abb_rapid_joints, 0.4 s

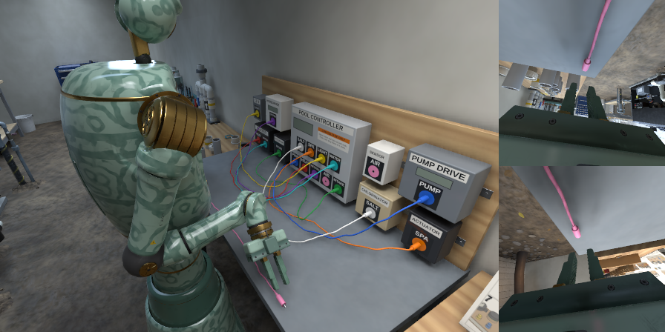R joints -25 -2 -5 128 -7 -123 127, 209 -361 67, -1 -70 -71, 100 1 -1, 21. L joints -27 16 12 125 13 -116 123, 203 494 66, -1 71 -70, -100 1 3, 20. Torso joints 403. Base. Camera -37 -734 655, 38 79 -48, 89 -46 -6
T_ROB_R: MoveAbsJ [-24.6,-1.9,-4.6,128.2,-6.8,-122.6,126.6], vmax, fine, tool0;
T_ROB_R: g_MoveTo 20.7;
T_ROB_L: MoveAbsJ [-26.9,16.2,11.7,124.6,12.7,-115.7,123.4], vmax, fine, tool0;
T_ROB_L: g_MoveTo 20.1;
Set_torso [403.2];
Set_base [0.0,0.0,0.0];

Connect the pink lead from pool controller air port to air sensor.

T_ROB_R: MoveAbsJ [-24.8,-2.1,-4.5,127.9,-7.2,-122.4,126.9], vmax, fine, tool0;
T_ROB_L: MoveAbsJ [-27.1,16.1,12.2,124.2,12.8,-115.1,123.5], vmax, fine, tool0;
